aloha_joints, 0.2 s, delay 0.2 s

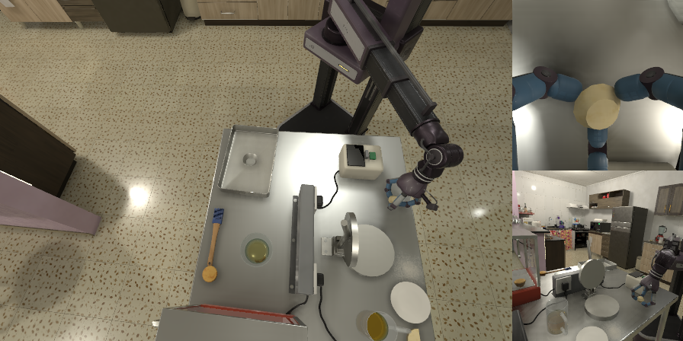R joints -64 133 147 -17 -80 119, 449 657 31, 34 4 -94, 56 -81 17, 32, tips 0 -22 132, 20 12 132, -23 13 132. Torso joints 662. Camera 969 620 922, -23 -39 -89, -78 63 -7
[-1.118, 0.133, 0.147, -0.299, -1.389, 2.083, 0.23, 0.000, -0.022, 0.132, 0.020, 0.012, 0.132, -0.023, 0.013, 0.132, 0.662]

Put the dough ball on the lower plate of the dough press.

[-1.078, 0.152, 0.165, -0.468, -1.274, 2.087, 0.21, 0.000, -0.022, 0.132, 0.019, 0.011, 0.131, -0.022, 0.013, 0.132, 0.662]
